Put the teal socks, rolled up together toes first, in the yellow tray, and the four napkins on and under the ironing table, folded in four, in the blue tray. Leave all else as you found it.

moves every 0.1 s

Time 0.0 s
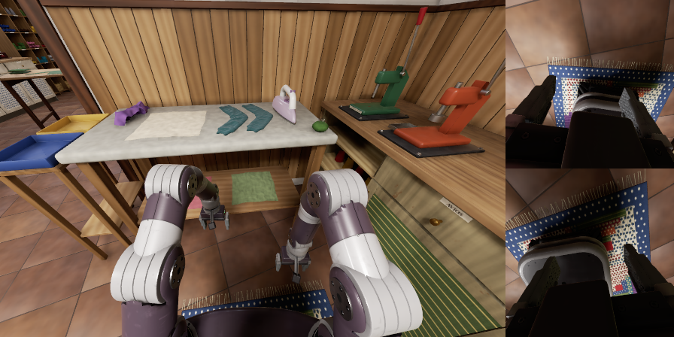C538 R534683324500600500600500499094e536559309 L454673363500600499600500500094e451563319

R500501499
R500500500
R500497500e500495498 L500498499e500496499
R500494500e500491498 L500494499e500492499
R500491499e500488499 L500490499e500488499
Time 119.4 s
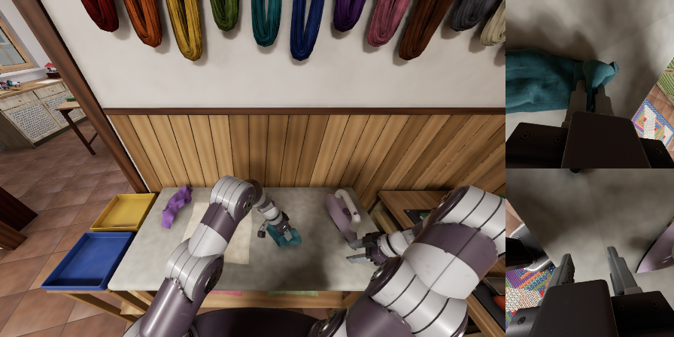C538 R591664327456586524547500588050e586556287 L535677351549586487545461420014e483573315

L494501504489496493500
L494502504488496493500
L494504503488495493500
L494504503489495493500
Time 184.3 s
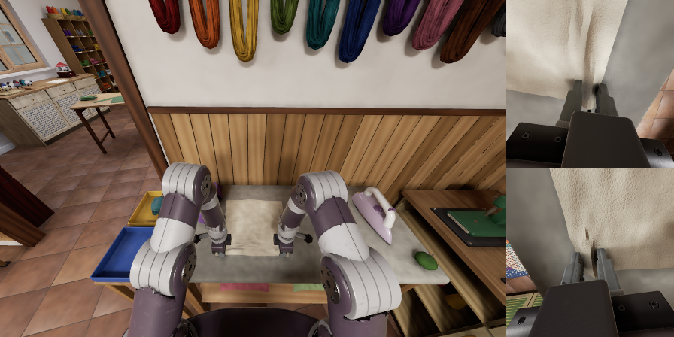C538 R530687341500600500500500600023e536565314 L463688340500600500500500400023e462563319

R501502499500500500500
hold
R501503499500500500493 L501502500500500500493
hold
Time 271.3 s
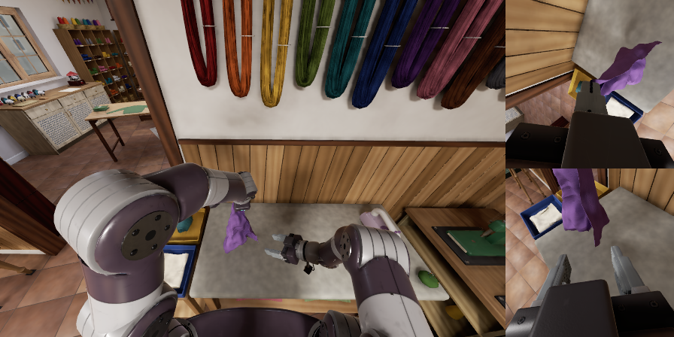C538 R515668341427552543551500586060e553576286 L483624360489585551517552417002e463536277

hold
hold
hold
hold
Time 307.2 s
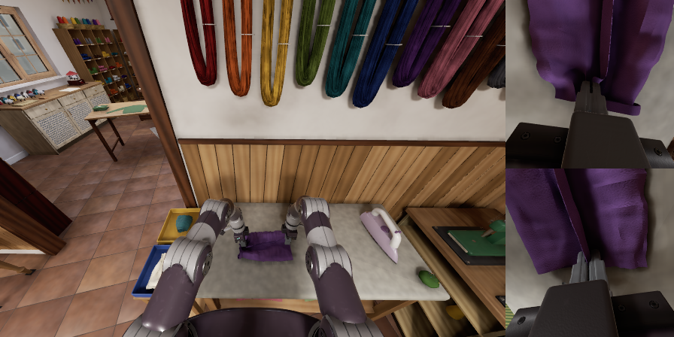C538 R546725371492598483500517599006e549613337 L485726367518597484500483401002e468613334

R501500504501500500500 L501500504
R500500504 L500500504
R500500503 L500500503
R501500503 L500500504501500501500
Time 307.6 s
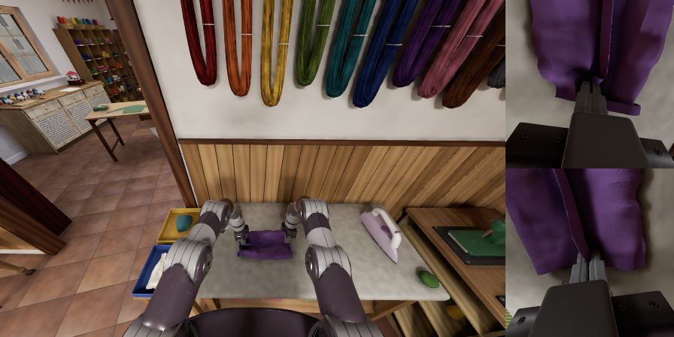C538 R546725374493598484500516599006e549615337 L485726369518597483499483401002e467615334

R501500503501500500500 L500500504
R501500503 L500500504501500500500
R500500503 L500500504
R500500503 L500500504
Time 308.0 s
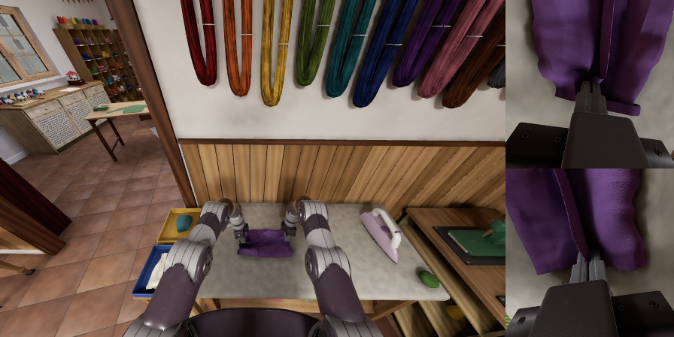C538 R545725376493599484500516599006e549617337 L485726372517597484500484401002e467616334

R501499503501500500500 L500500503
R501499503 L500499504501500500500
R501500503 L500499504
R501500502 L501500503
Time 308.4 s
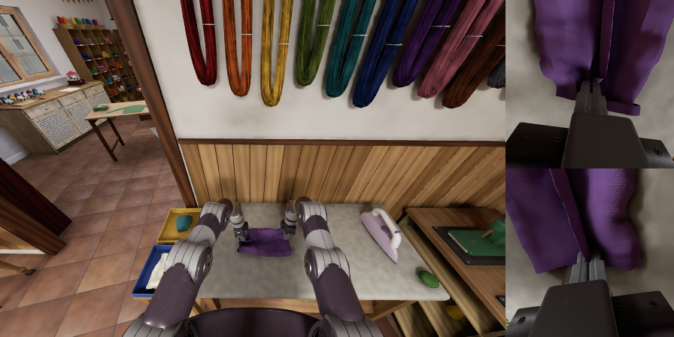C538 R545725379493599485500515599006e549619337 L484726374517597485499485401002e467618334

R501499502 L501500503501500500500
R501499502501500500500 L500500503
R500500502 L500499504
R500500502 L500499503
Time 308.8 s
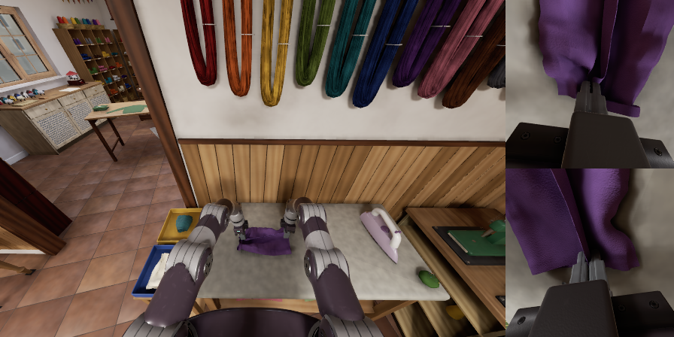C538 R545725381493599486500514599006e548621336 L484726377518597486499485401002e466620334

hold
hold
hold
hold
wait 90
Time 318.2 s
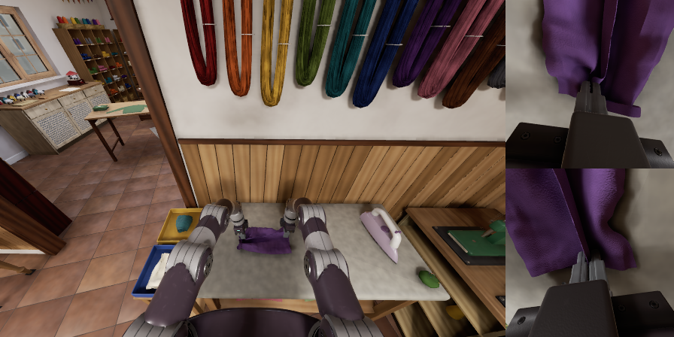C538 R545725381493599486500514599006e548622336 L484726377518597486499485401002e466620334

R501496500502500501500 L501497499502500501490
R501494503504500501500 L502495501503500501500
R502493504504500500500 L503494502503500500500
R502494504504500500500 L502494502503500500500
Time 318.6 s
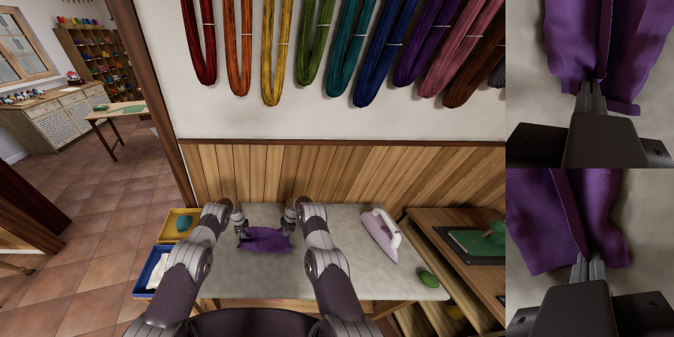C538 R545724383493599490500510599006e549619336 L485724378517598489499489401002e467618334

R501496507504500500500 L502496502
R501500508505500500500 L503499503502500500500
R502501508505500500500 L503501504503500500500
R502501508505500500500 L503501504
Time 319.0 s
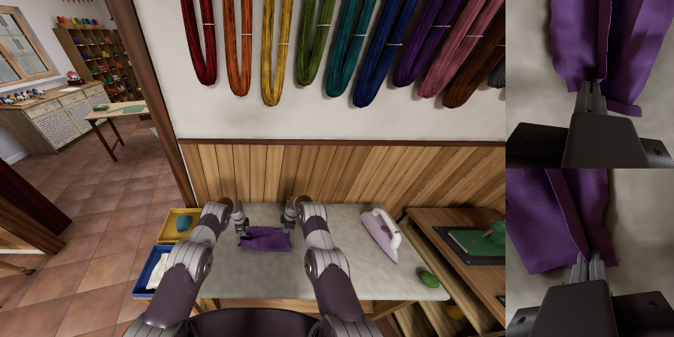C538 R546723388493600496501504600006e549619336 L485724381517598492499492400002e467618334

R502503504 L502503501
R501505500501500500516 L501505500501500500520
R501503501502500500500 L501504502503500500500
R500500505504500501538 L501500506504500500536
